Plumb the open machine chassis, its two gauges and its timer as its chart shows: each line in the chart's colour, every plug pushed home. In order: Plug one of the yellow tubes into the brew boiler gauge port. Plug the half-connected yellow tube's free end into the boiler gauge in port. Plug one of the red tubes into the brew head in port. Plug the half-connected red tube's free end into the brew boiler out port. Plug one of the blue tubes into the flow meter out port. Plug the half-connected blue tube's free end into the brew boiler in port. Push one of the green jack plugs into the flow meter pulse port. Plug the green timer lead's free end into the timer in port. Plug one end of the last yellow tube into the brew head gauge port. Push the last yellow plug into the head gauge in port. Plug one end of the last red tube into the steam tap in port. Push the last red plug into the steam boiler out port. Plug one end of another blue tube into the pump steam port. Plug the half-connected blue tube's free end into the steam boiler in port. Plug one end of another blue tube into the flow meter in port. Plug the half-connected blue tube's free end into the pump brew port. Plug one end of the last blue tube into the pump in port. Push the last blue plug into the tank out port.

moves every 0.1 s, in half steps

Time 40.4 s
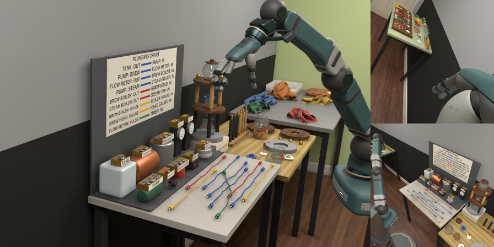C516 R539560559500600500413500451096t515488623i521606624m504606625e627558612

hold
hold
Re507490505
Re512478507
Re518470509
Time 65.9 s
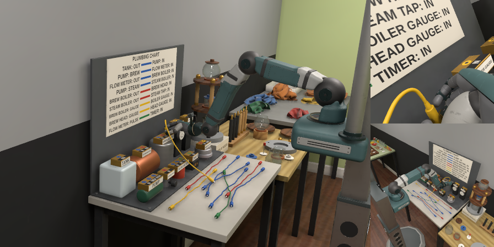C516 R483656753407535492490496599014t518526606i517567608m506543573e570563707

R521494502500502500500
R532494499
R539494493500502500500
R548494482500502500500
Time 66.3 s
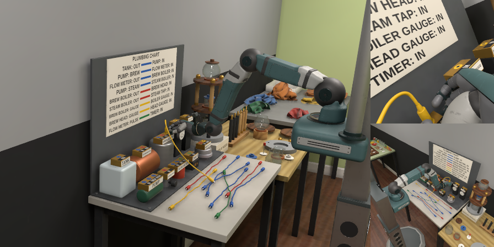C516 R488655753407535493491496600014t518527606i517567608m506544574e571560708

R559492469
R575492456t499500500
R588490448
R597490443500502500500
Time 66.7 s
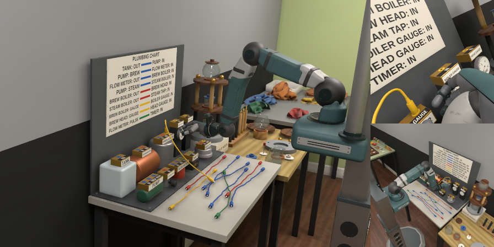C516 R504653745407535494492496600014t517527606i517567608m506544574e573553707

R598490439
R598490439
R597490441503500497500
R588492448511498487500
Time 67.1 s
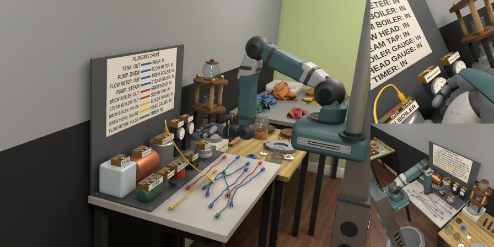C516 R524651733407537495493496600014t517527606i517567608m506544574e576548707

R572494463526492471500
R552498477535488460500
R535502488537484454500
R524504494537482454500
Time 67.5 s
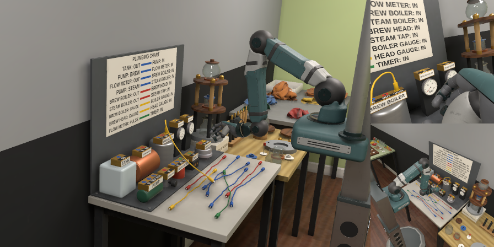C516 R537651728419559499482478596014t517527606i517567608m506544574e579541707

R518504498536480456500
R516504502534478455500
R515504501534476455500
R515504501534474455500
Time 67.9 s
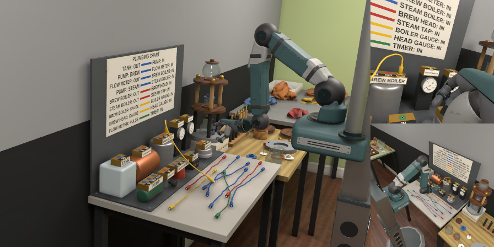C516 R541653728442581506459464584014t517527606i517567608m506544574e583534705

R515506501532474456500
R515506501532472456500
R515506501531470458500
R515506499531468458500
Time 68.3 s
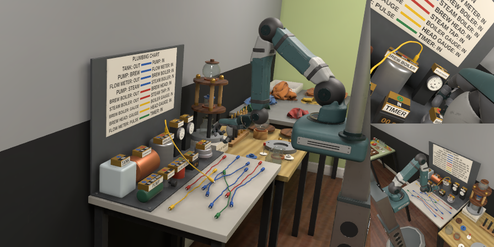C516 R545655729467593517433464564014t517527606i517567608m506544574e587528703

R515508499529468458500
R515508499528466459500
R515508499528464459500
R515508499528464461500
